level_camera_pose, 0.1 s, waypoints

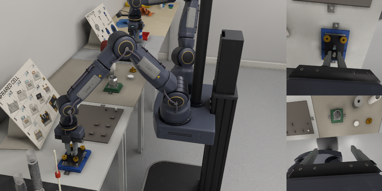R -39 586 1602, 0 100 0, 20 0 98, 110. L -285 845 1001, 0 100 0, 98 0 -21, 19. Base. Camera 900, 1 50 87, 100 -1 0
R490647651500600500520500598110 L429711500500600500598500479019 B500500500

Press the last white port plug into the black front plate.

L429710501500600500598500479019
